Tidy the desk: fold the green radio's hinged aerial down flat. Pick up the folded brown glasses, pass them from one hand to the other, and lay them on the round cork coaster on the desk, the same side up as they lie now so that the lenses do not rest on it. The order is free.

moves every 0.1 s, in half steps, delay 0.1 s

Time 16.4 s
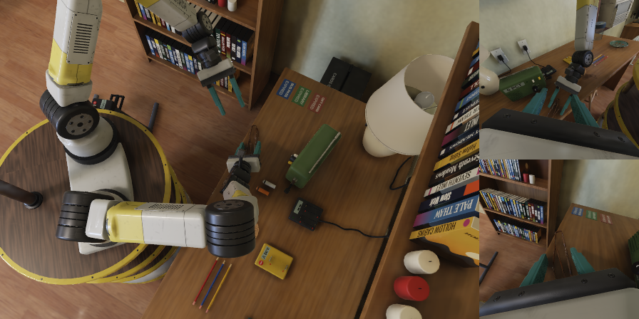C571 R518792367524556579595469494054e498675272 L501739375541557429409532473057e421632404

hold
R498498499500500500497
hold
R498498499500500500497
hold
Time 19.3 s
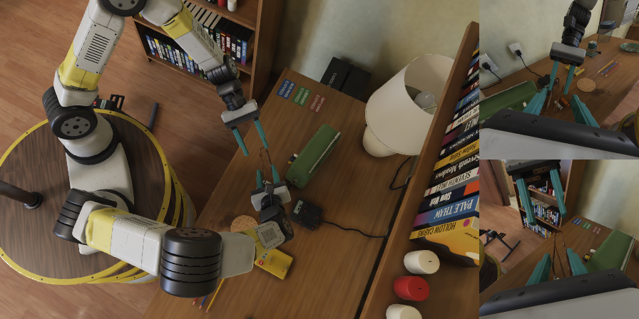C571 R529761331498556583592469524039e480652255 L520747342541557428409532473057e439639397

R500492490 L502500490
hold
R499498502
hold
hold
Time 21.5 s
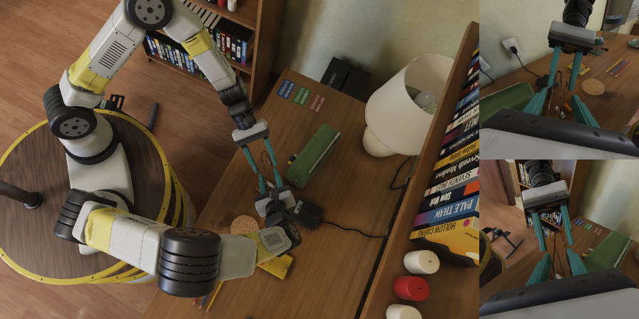C571 R529759327495556582591469527039e480652255 L528759333541556428409532473057e450649398

hold
L498498499500500500497
hold
L497498500
hold
L497498500500500500497
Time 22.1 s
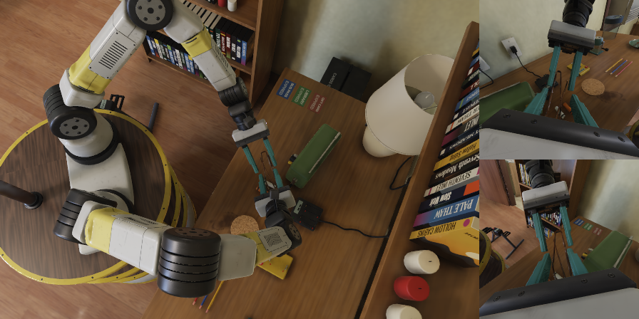C571 R529759327495556582591469527039e480652255 L528759332541556428409532473054e450649398

hold
L497498500500500500497
hold
L497500500500500500497
hold
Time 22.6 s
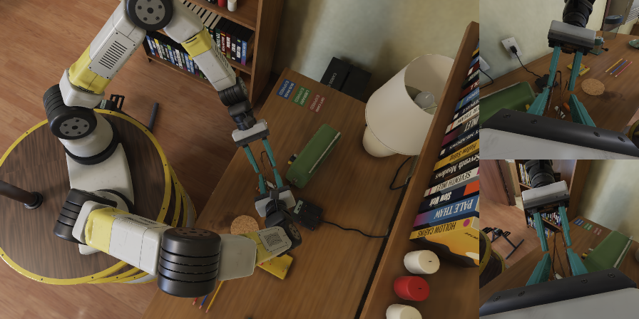C571 R529759327495556582591469527039e480652255 L528759332541556428409531473048e450649398

L497498500500500500497
hold
L497498500500500500497
hold
L497500500500500500497
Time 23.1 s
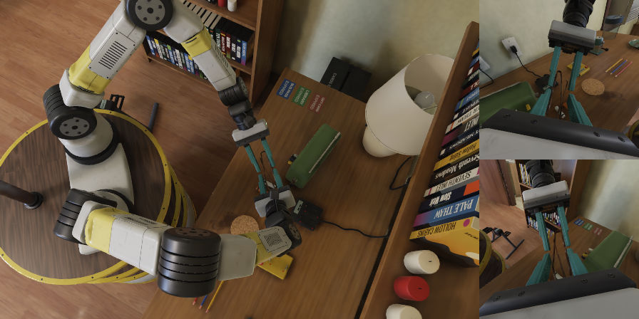C571 R529759327494556582591469527039e480652255 L528759333541556428409531473040e450649398

hold
hold
hold
R497498500500500500521
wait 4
L498498499
R498494496
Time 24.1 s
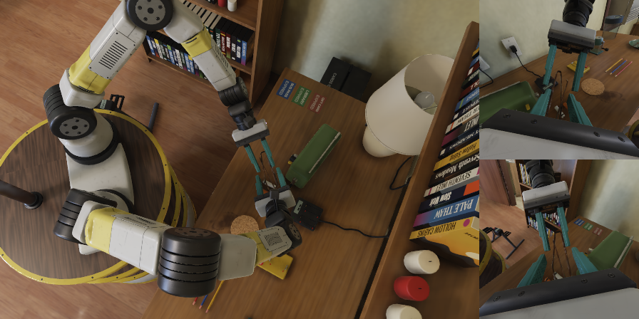C571 R529759327494556582591469527060e480652255 L528759333541556428409531473039e450649398

R497486490
R495472479
R493456465
R492446448500504500505 L495502494501502498500
R495444431499508504500 L492508484501506498500
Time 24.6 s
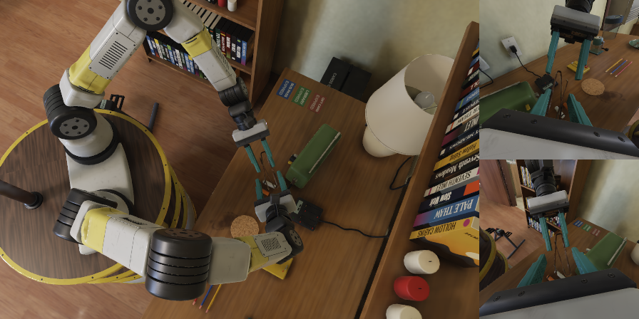C571 R529751321495556582591469527060e476648254 L528759332541557428409531473039e450649398

R500450420500510507513 L483518466498512499500
R504458415500514510500 L475532446498520499500
R503464412501516513509 L467542428500526500500
R505464410502516511500 L461548416500528500500
R504466415500516510506 L459552412500530500500
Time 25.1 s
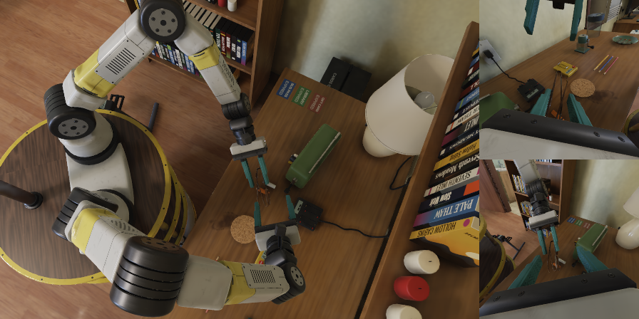C571 R529740301500556583596476516082e466640249 L523766320530556423406532487039e457655395

R504470425499514509500 L459552412501532498500
R503476443500510507500 L463548417501530498500
R499484463501506506500 L465544424500526500500
R498490482 L469536439500522500500
R498494496500502500500 L478524462500514500500
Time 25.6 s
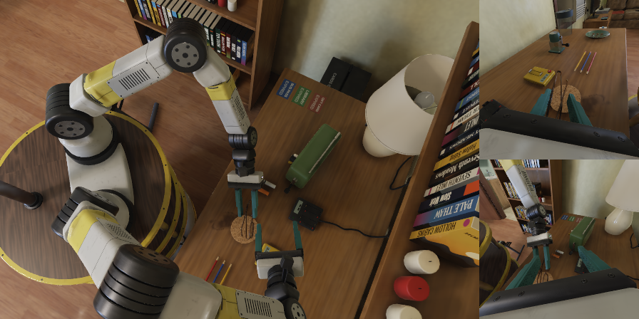C571 R531733282505556582599484505088e461639245 L513780297507556418406532514039e470668382

R496498502 L488512482500508500500
L495502494
hold
hold
L499504502
L499512502500498500500
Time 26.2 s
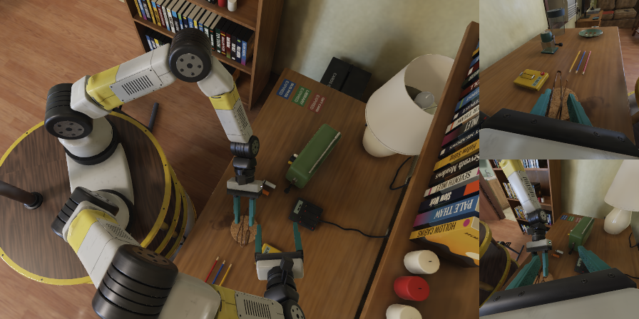C571 R531733281506556582599484504088e461639245 L511784291501557418408532521039e473672378

L499520502
L498522499
R497498500 L498518499
L497512500
hold
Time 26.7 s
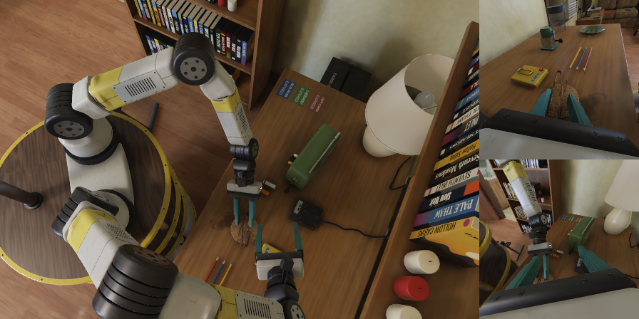C571 R531733281506556582599484504088e461639245 L511789290501557418407532520039e474676378

L499500502
hold
hold
L499500502498498499517
hold
L496500502500500500500
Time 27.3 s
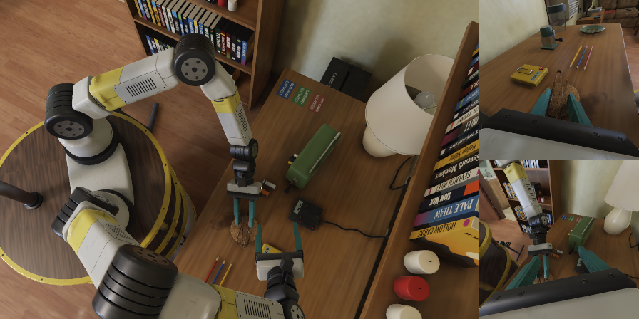C571 R531733281506556582599484504088e461639245 L511790291502556417407532519039e475677379

hold
L497500500
hold
L497496500
L494488505
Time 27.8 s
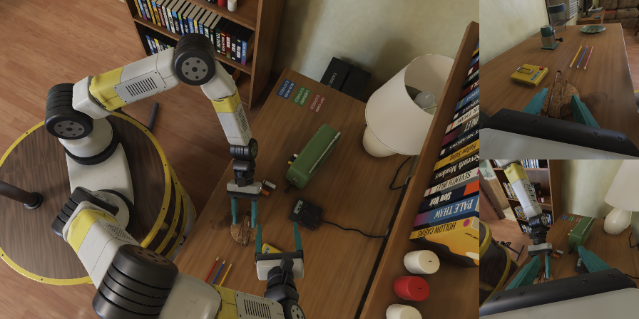C571 R531733281506556582599484504088e461639245 L511790291502556417407532519056e475677379

L492474511
L489454519
L488436528500500500515
L492422536
L500414542500500500529
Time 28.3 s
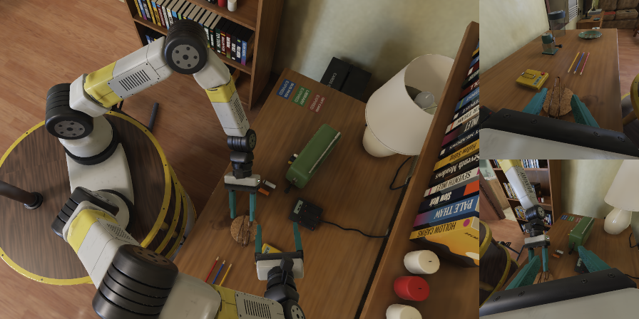C571 R531733281506556582599484504088e461639245 L509781295502556417407532519056e470668381

L506416541
L505426535500502500517
L503448524
L501468516
L501484508
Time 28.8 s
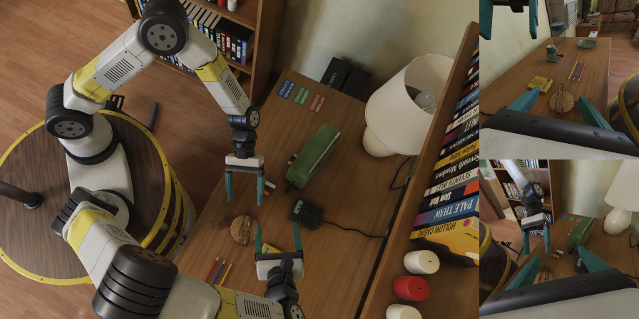C571 R531733281506556582599484504088e461639245 L510760304502557418407532520090e460652383

hold
hold
hold
hold
hold
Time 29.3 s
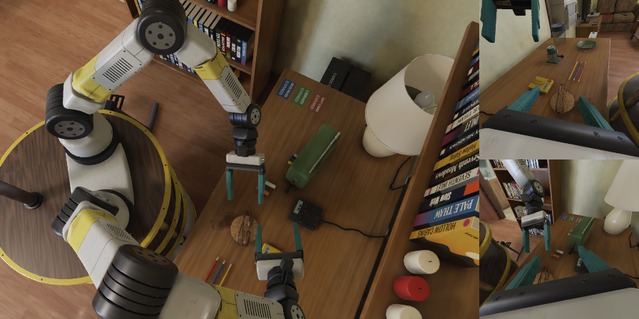C571 R531733281506556582599484504088e461639245 L510759305502557418407532520090e459651383

hold
hold
hold
hold
hold
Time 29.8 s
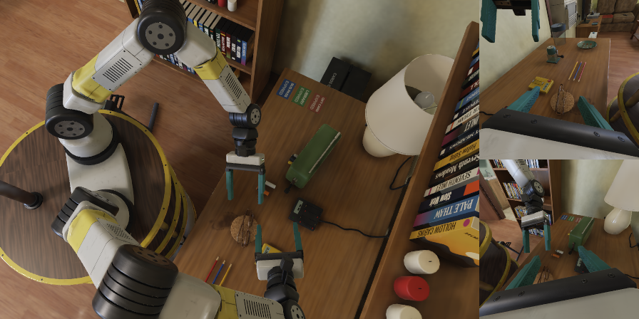C571 R531733281506556582599484504088e461639245 L510759305502557418407532520090e459651383

done
